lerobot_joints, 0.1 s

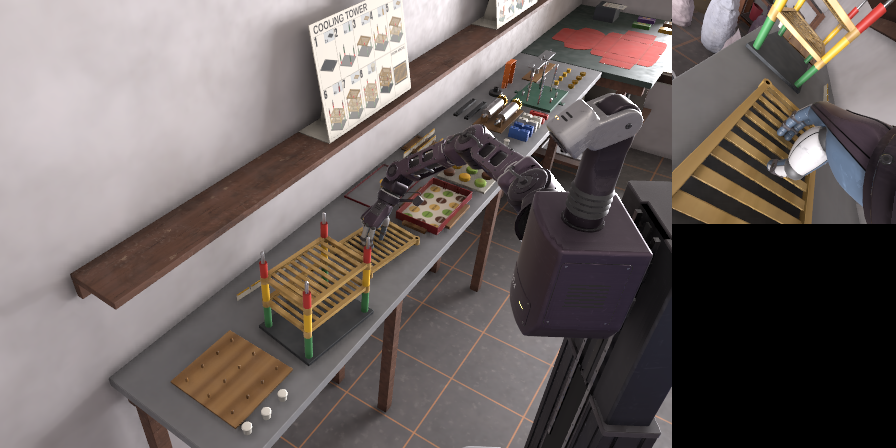R joints 48 79 -92 58 159 -49 -107, 364 -505 38, 1 0 -100, 70 71 1, 35, tips 11 16 104, 20 63 105, 5 66 105, -8 36 49, -18 34 44. Torso joints 746. Base. Camera 431 783 1090, 3 -79 -61, -100 -4 1
{"j1.pos": 47.9, "j2.pos": 78.9, "j3.pos": -91.9, "j4.pos": 57.9, "j5.pos": 159.1, "j6.pos": -49.5, "j7.pos": -106.8, "grip.pos": 44, "thumb_x.pos": 11.1, "thumb_y.pos": 16.5, "thumb_z.pos": 104.3, "index_x.pos": 19.5, "index_y.pos": 63.2, "index_z.pos": 105.2, "middle_x.pos": 5.3, "middle_y.pos": 65.6, "middle_z.pos": 105.4, "ring_x.pos": -8.4, "ring_y.pos": 35.7, "ring_z.pos": 48.5, "little_x.pos": -18.2, "little_y.pos": 34.3, "little_z.pos": 44.0, "t1.pos": 746.3, "forward.pos": 0.0, "left.pos": 0.0, "turn_left.pos": 0.0}

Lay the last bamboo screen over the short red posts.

{"j1.pos": 52.5, "j2.pos": 84.5, "j3.pos": -90.6, "j4.pos": 65.1, "j5.pos": 152.1, "j6.pos": -50.2, "j7.pos": -99.4, "grip.pos": 25, "thumb_x.pos": 15.1, "thumb_y.pos": 44.5, "thumb_z.pos": 95.3, "index_x.pos": 18.5, "index_y.pos": 50.2, "index_z.pos": 102.2, "middle_x.pos": 4.3, "middle_y.pos": 50.6, "middle_z.pos": 100.4, "ring_x.pos": -8.4, "ring_y.pos": 35.7, "ring_z.pos": 47.5, "little_x.pos": -18.2, "little_y.pos": 35.3, "little_z.pos": 43.0, "t1.pos": 746.5, "forward.pos": 0.1, "left.pos": 0.2, "turn_left.pos": 0.0}
